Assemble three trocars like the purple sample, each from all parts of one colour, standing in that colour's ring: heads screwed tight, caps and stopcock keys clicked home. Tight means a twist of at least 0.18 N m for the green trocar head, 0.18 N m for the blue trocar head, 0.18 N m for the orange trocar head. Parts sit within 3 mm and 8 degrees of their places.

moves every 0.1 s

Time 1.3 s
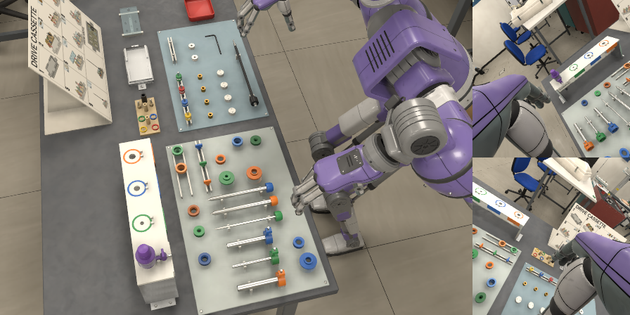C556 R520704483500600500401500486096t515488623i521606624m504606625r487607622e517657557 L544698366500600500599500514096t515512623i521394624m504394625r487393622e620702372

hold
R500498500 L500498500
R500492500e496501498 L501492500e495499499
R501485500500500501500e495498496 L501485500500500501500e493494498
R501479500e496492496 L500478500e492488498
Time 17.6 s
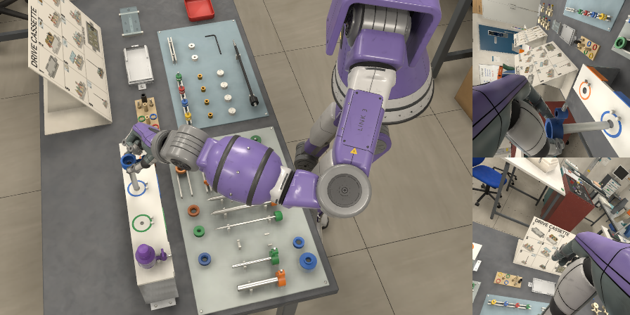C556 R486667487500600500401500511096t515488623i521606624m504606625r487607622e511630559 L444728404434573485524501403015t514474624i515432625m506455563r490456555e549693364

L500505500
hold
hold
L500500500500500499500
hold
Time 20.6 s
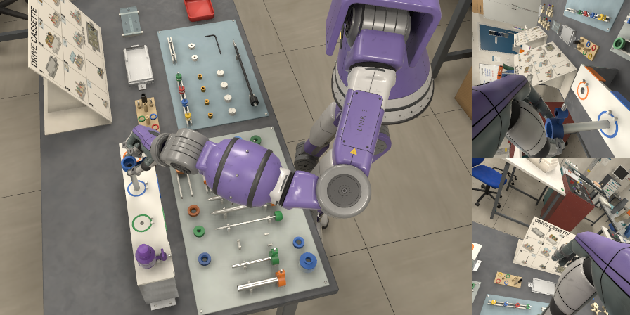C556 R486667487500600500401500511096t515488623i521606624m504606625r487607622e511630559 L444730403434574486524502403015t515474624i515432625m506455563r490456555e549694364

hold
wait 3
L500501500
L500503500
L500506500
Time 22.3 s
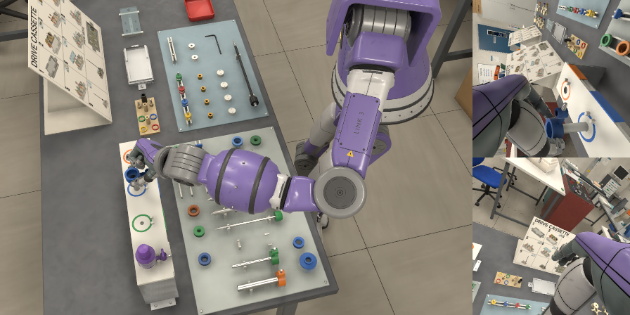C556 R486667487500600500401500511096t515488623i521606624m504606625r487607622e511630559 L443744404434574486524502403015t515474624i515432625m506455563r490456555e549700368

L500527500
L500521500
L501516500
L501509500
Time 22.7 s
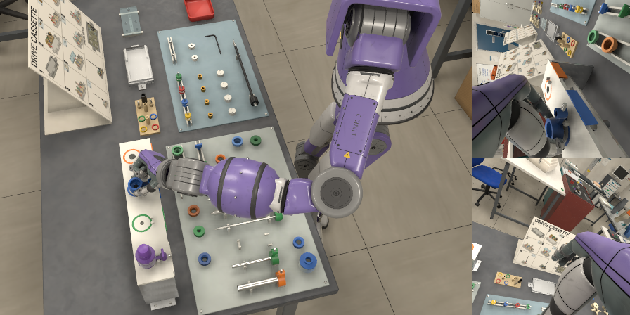C556 R486667487500600500401500511096t515488623i521606624m504606625r487607622e511629559 L443753404434574486524502403015t515474624i515432625m506455563r490456555e549705371

hold
L500501500
hold
hold
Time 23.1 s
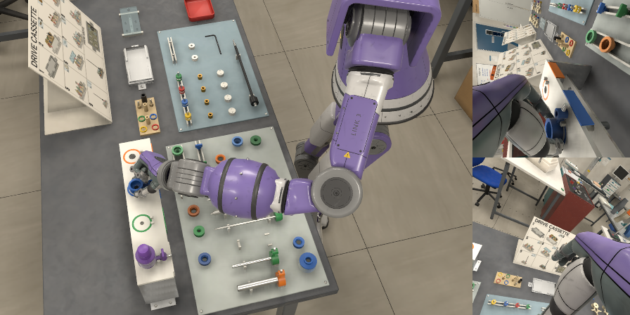C556 R486667487500600500401500511096t515488623i521606624m504606625r487607622e511630559 L444754404434574485524502403015t514474624i515432625m506455563r490456555e549705371

Lt501491498i501510498
Lt501500500i500501500
Lt500501500i500499500
Lt500502500i500499500
Lt500502500i500499500
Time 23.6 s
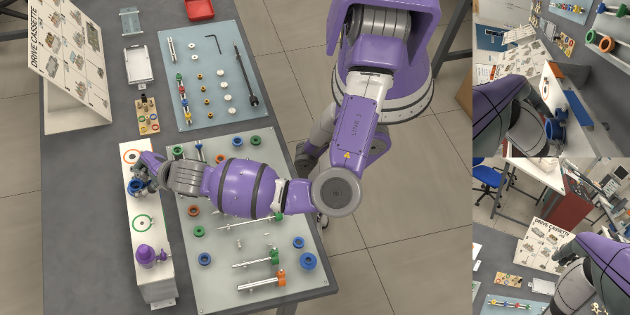C556 R486667487500600500401500511096t515488623i521606624m504606625r487607622e511630559 L444754404434574485524502403018t513475624i514429626m506455563r490456555e549705371

Lt501503500i500498500
Lt501505500i500496499
hold
Lt501504500i500498500
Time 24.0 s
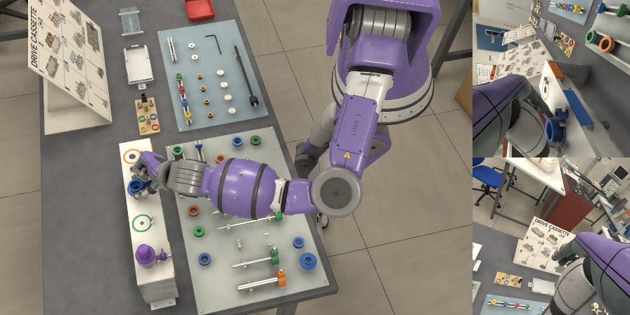C556 R486667487500600500401500511096t515488623i521606624m504606625r487607622e511630559 L444754404434574486524502403024t513479624i514426625m506455563r490456555e549705371

hold
L504494499
L511482497t502501500
L524477494504496497500t501499500m500501503r500501503
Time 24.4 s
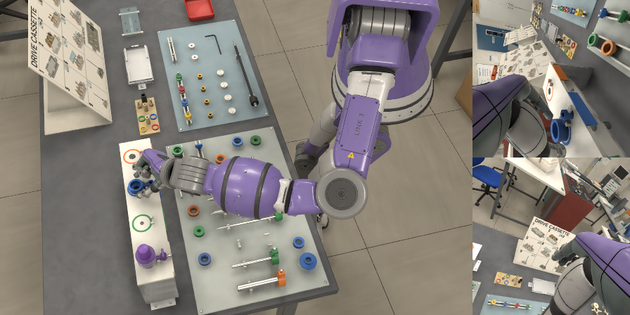C556 R486667487500600500401500511096t515488623i521606624m504606625r487607622e511630559 L447749403434574485524502403026t515482624i514426626m506456563r490456556e551703369

L537483491511490490500m500501507r500503506
L543492489518482483500i501501500m500501508r500503506
L540496489522474478500m500500506r500502506e527481487
L535500489522468476500m500500504r500500505e526489493
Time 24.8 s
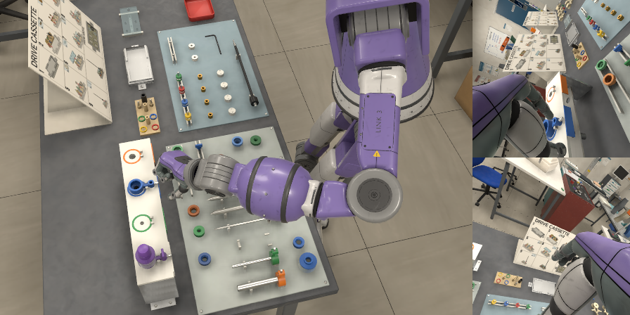C556 R486667487500600500401500511096t515488623i521606624m504606625r487607622e511630559 L464746399458590491552516416024t515481624i515426626m506457572r490460563e563693361

L532502489520464476500t500500501m500500503e525499499
L531504488517461477500r500500502e526509505
L530505488514459478500e526519512
L529505487509458481500
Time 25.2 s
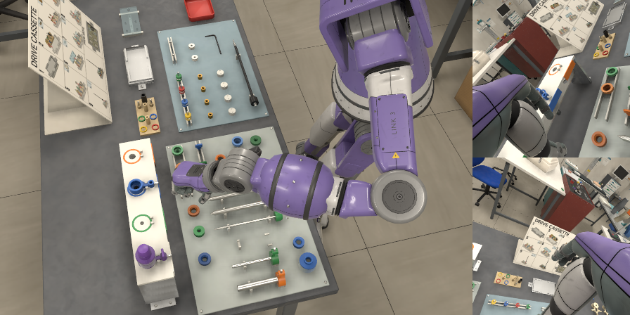C556 R486667487500600500401500511096t515488623i521606624m504606625r487607622e511630559 L478748395491600500592508461024t515481625i515426626m506457574r490460566e573696363

L529507487506456483500
L530509486503455486500
L530509486500454489500
L531509486497453492500
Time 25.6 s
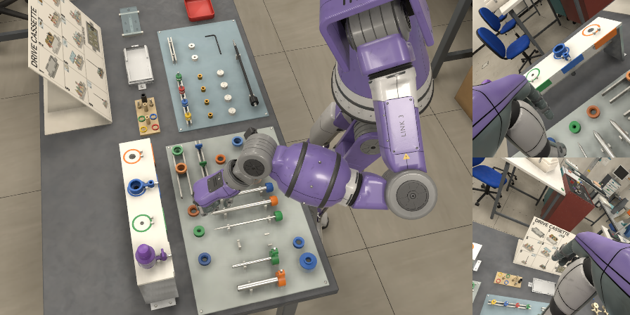C556 R486667487500600500401500511096t515488623i521606624m504606625r487607622e511629559 L491752389508600504597491524024t515481625i515426626m506457574r490460566e583706372

L532509487496452495500
L532509487495453499500
L534509487495453503500
L535510487495454508500
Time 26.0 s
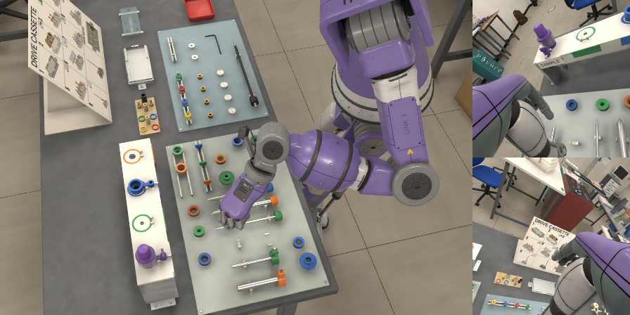C556 R486667487500600500401500511096t515488623i521606624m504606625r487607622e511629559 L504755383504600503561495579024t515481625i515426626m506457574r490460566e590717387

L537511488496454512500e529517549
L539511487497455515500e532511550
L539512486499458518500e535500540
L540520485501462520500e537488524
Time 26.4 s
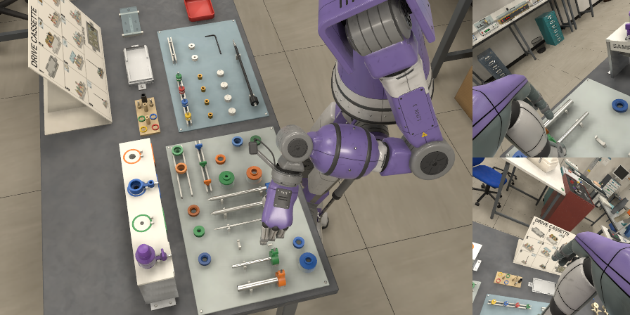C556 R486667487500600500401500511096t515488623i521606624m504606625r487607622e511629559 L518759378484599497510504599024t515481625i515426626m506457574r490460566e604721406

L537529485502468520500e536480509
L528536487503477515500e525481496
L512535492502489509500e508491494
L501526496e497500496
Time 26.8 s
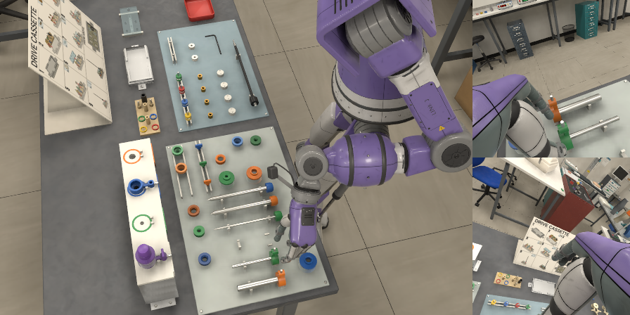C556 R486667487500600500401500511096t515488623i521606624m504606625r487607622e511629559 L528773372465593492477500597024t515481625i515426626m506457574r490460566e614714406

L498514499
hold
L500500501
hold
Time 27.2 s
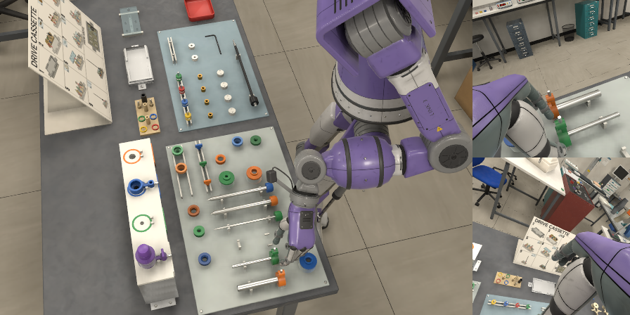C556 R486667487500600500401500511096t515488623i521606624m504606625r487607622e511629559 L528775372465593492477500597024t515481625i515426626m506457574r490460566e613715406

hold
hold
L497507499
L495513499
L494517499
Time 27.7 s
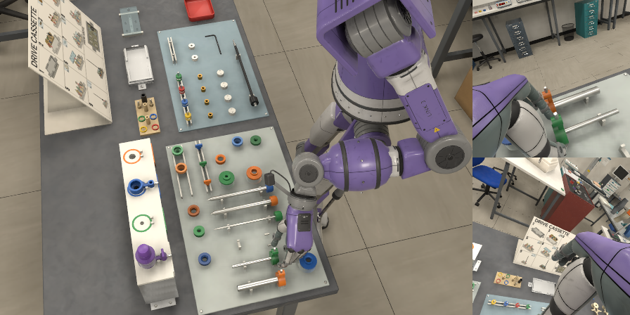C556 R486667487500600500401500511096t515488623i521606624m504606625r487607622e511629559 L526778372465593492477500597024t515481625i515426626m506457574r490460566e611716406

L494515499
L496510499
hold
hold
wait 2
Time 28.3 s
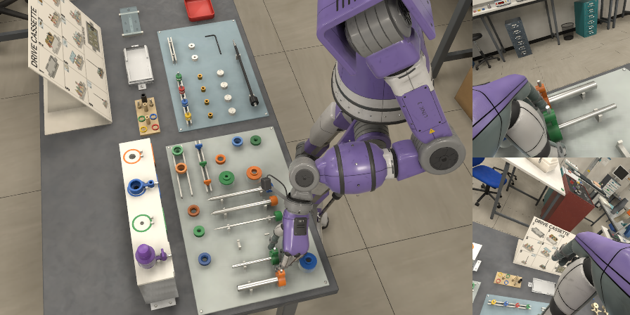C556 R486667487500600500401500511096t515488623i521606624m504606625r487607622e511629559 L525782372465593492477500597024t515481625i515426626m506457574r490460566e609718407

Lt500494500i500505500
hold
Lt500494500i500506500
Lt500494500i500506500
Lt500495499i500505499
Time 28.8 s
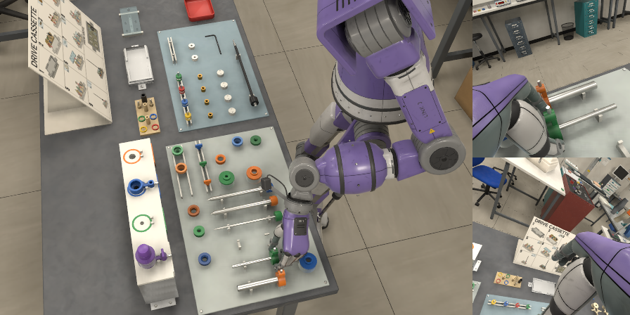C556 R486667487500600500401500511096t515488623i521606624m504606625r487607622e511629559 L525781372465593492477500597017t515475625i515431626m506457574r490460566e609718407

Lt501488497i501512497m500500498r500500497
Lt502482494i503518494m500500497
Lt502481494i503518494m500500497r500500497
L500495500t502480494i503520494m500500497r500500497
L500485500m500500497r500500497
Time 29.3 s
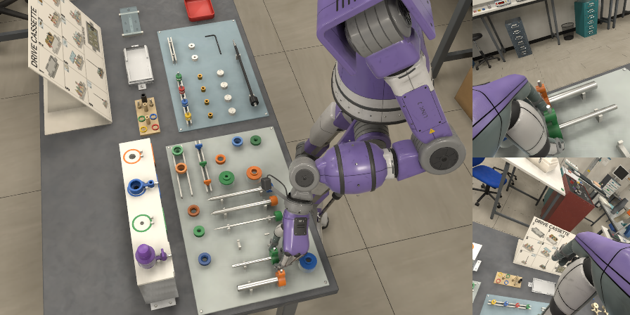C556 R486667487500600500401500511096t515488623i521606624m504606625r487607622e511629559 L525781372465593492477500597015t515474624i516432625m506457570r490460562e609718407

L499471500m500500497r500500497e504494493
L496455500m500500497r500500497e502493488
L487446501e494498485
L475443501m500500497r500499498e477508483
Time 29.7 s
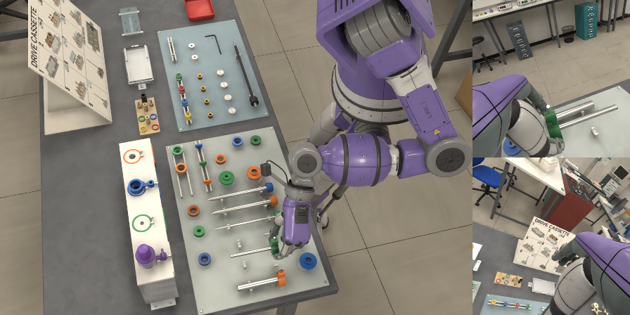C556 R486667487500600500401500511096t515488623i521606624m504606625r487607622e511630559 L523764372465593492477500597015t515474624i516432625m506457567r490460558e610716403

L466451502499507494500e461510472
L463462502498519484500e451503457
L464472501498529478500m500499498r500499499e451491449
L468478500499536476500
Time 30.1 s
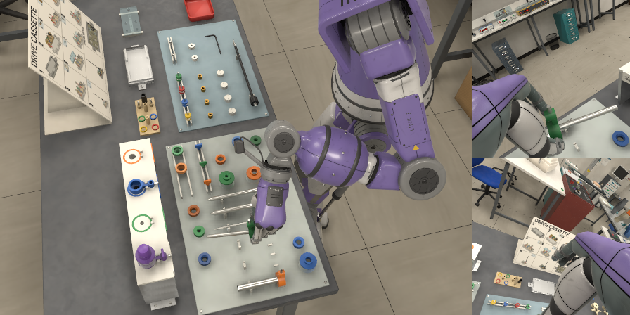C556 R486667487500600500401500511096t515488623i521606624m504606625r487607622e511629559 L511749373477597495493503600015t515474624i516432625m506457564r490459557e592717388

L470479500501540478500
L472481501503542482500m500499499r499499499
L473481502505543486500
L474482502506544491500
